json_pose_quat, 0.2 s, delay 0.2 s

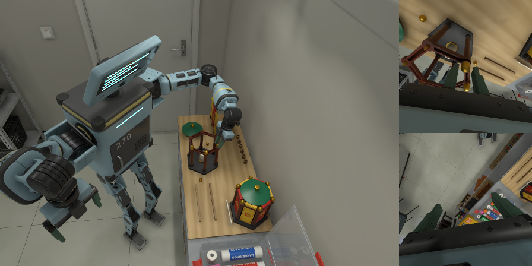R 378 -453 593, 0 0 -100, 0 100 0, 110. L 405 319 217, -16 -24 -96, 82 -57 0, 30. Base. Camera 801 -552 1273, -36 60 -72, 83 55 4
{"right": {"position": [0.378, -0.453, 0.593], "rotation": [0.001, -0.001, -1.000, 0.000], "gripper": 0.110}, "left": {"position": [0.405, 0.319, 0.217], "rotation": [0.069, 0.876, 0.460, -0.126], "gripper": 0.030}, "base": [0.000, 0.000, 0.000]}

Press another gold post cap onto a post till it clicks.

{"right": {"position": [0.379, -0.453, 0.592]}, "left": {"position": [0.406, 0.319, 0.232], "rotation": [0.006, 0.885, 0.465, -0.006]}}
